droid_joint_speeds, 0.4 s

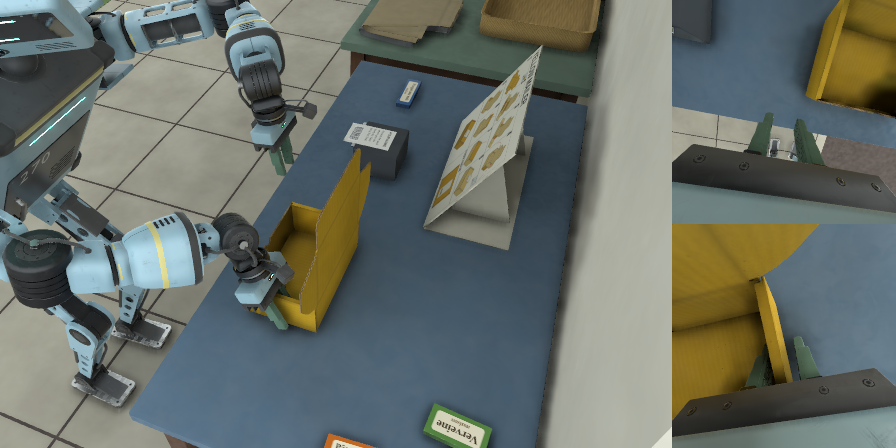R joints 120 17 -98 65 70 -67 55, 717 -131 803, 42 -5 -90, -3 -100 4, 28. L joints 134 32 -96 90 -88 85 -124, 594 163 917, 17 0 -99, -2 -100 0, 30. Torso joints 325. Base. Camera 1040 -701 1755, -24 64 -73, 94 35 -1

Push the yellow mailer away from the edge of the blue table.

[0.07, 0.06, 0.02, 0.11, 0.05, -0.05, 0.03, 0.74, 0.00, 0.01, 0.00, 0.02, 0.00, 0.00, 0.01, 0.73, 0.001, 0.000, 0.000, 0.000]
